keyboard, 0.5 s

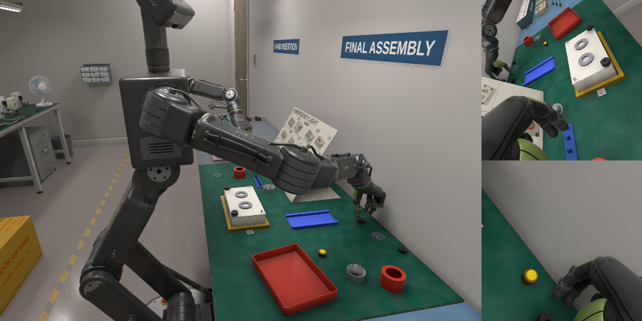R 403 523 847, 0 100 0, 86 0 50, 36, tips 15 21 124, 24 73 125, 6 73 125, -10 40 66, -22 40 59. L -14 412 1217, 0 100 -1, -43 1 90, 61, tips 15 -9 125, 23 -85 126, 6 -84 125, -10 -40 66, -22 -39 60. Base. Camera 564, 0 37 93, 100 1 0

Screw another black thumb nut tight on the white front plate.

R> a1 f26 s3
